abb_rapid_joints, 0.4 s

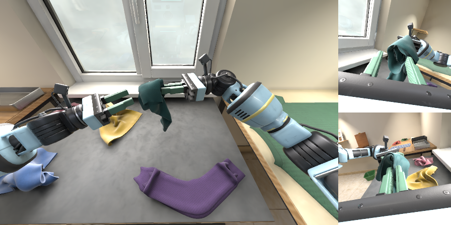R joints 102 27 -57 82 -37 57 -69, 569 16 409, -18 98 0, 98 18 -1, 8. L joints 91 65 -62 123 19 7 -121, 541 136 396, 51 -85 12, -86 -51 3, 51. Torso joints 256. Base. Head 0 43. Camera 242 0 608, 73 0 -68, 0 -100 0
T_ROB_R: MoveAbsJ [102.4,26.8,-56.7,82.0,-36.9,57.3,-68.8], vmax, fine, tool0;
T_ROB_R: g_MoveTo 7.6;
T_ROB_L: MoveAbsJ [91.3,65.4,-62.3,123.0,19.0,6.5,-121.0], vmax, fine, tool0;
T_ROB_L: g_MoveTo 50.8;
Set_torso [255.8];
Set_base [0.0,0.0,0.0];
Set_head [-0.1,43.0];

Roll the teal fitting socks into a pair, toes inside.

T_ROB_R: MoveAbsJ [102.4,26.9,-56.7,82.1,-36.8,57.3,-68.8], vmax, fine, tool0;
T_ROB_R: g_MoveTo 0.0;
T_ROB_L: MoveAbsJ [91.9,61.9,-67.7,113.9,20.5,26.1,-123.8], vmax, fine, tool0;
T_ROB_L: g_MoveTo 84.8;
Set_base [-0.1,0.0,0.0];
